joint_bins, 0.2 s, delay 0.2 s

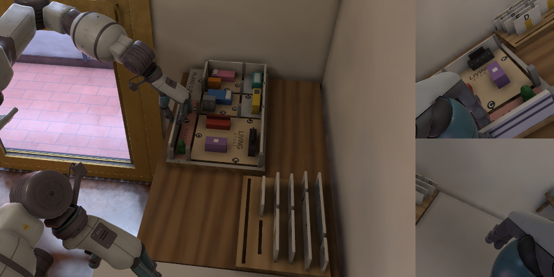R joints 124 43 -76 127 62 -98 81, 651 -74 250, 0 -1 -100, 100 -5 0, 119, tips 21 -14 152, 30 130 154, 6 130 155. L joints 127 112 -104 127 62 -54 37, 481 589 63, -3 -1 -100, -97 -23 3, 2, tips 21 -46 153, 30 -69 155, 5 -70 154. Torso joints 356. Base. Camera 947 -425 1042, -23 68 -70, 95 33 0

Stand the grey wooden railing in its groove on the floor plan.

128 128 128 128 128 128 128 255 128 128 128 128 128 128 128 128 128 127 126 129 126 128 128 126 0 128 128 128 128 128 128 128 128 128 128 128 128 128
